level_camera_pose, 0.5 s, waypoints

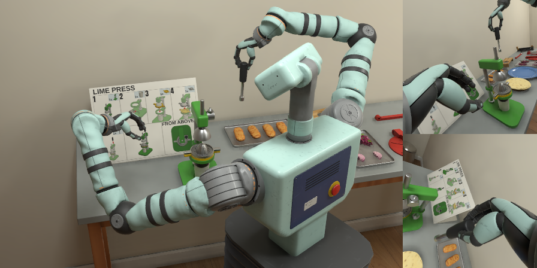R 151 683 1488, -1 100 0, -80 -1 60, 18, tips 13 25 104, 19 56 105, 4 55 105. L -189 804 1250, 62 77 15, -19 34 -92, 27, tips 12 -19 104, 18 -59 105, 4 -59 105. Base. Camera 1103, 0 54 84, 100 0 0
R538671622499600500420499560018t500500500i500500500m500500500 L453701562562577515481534408027t500500500i500500500m500500500 B500500500

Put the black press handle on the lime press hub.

R513664605498600500413498549003t501521492i499486495m500493498
